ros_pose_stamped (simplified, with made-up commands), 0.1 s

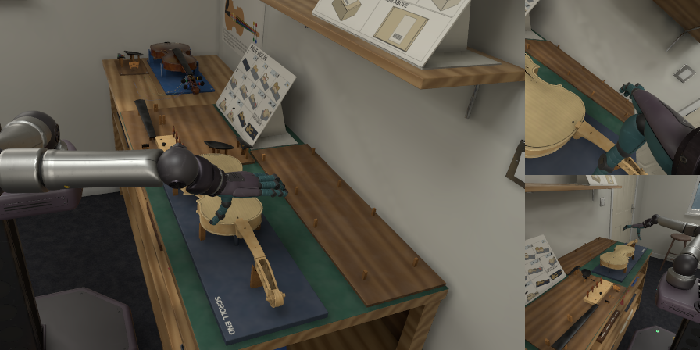R 498 -394 173, 31 10 -95, 94 10 31, 96, tips 15 -36 106, 21 129 107, 4 130 108, -13 131 104, -31 125 83. Base. Camera 169 -1175 775, 36 78 -52, 92 -37 8
pose: {position: {x: 0.4980, y: -0.3936, z: 0.1732}, orientation: {x: 0.655, y: 0.738, z: 0.141, w: 0.081}}
gripper: {position: 0.0960}
thumb: {thumb_x: 0.0154, thumb_y: -0.0361, thumb_z: 0.1063}
index: {index_x: 0.0209, index_y: 0.1294, index_z: 0.1068}
middle: {middle_x: 0.0036, middle_y: 0.1301, middle_z: 0.1080}
ring: {ring_x: -0.0126, ring_y: 0.1308, ring_z: 0.1043}
little: {little_x: -0.0309, little_y: 0.1252, little_z: 0.0831}
base: {forward: 0.0000, left: 0.0000, turn_left: 0.000}

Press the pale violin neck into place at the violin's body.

pose: {position: {x: 0.4983, y: -0.3849, z: 0.1672}, orientation: {x: 0.577, y: 0.803, z: 0.129, w: 0.074}}
thumb: {thumb_x: 0.0153, thumb_y: -0.0363, thumb_z: 0.1062}
index: {index_x: 0.0209, index_y: 0.1294, index_z: 0.1067}
middle: {middle_x: 0.0035, middle_y: 0.1303, middle_z: 0.1080}
ring: {ring_x: -0.0125, ring_y: 0.1310, ring_z: 0.1041}
little: {little_x: -0.0310, little_y: 0.1254, little_z: 0.0829}
base: {forward: 0.0000, left: -0.0001, turn_left: 0.000}
